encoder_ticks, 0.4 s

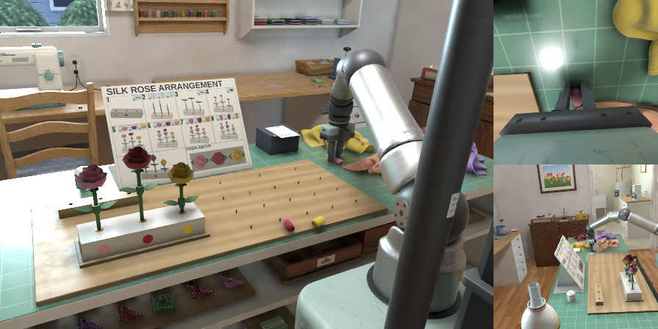R joints 16 57 -19 62 18 63 -37, 644 -293 15, 0 0 -100, 3 -100 0, 20. Torso joints 441. Camera -359 564 526, 82 -43 -39, -45 -89 3
2233,2697,1828,2756,2254,2768,1623,20,441

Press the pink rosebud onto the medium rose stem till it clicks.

2232,2678,1826,2754,2249,2789,1626,16,441
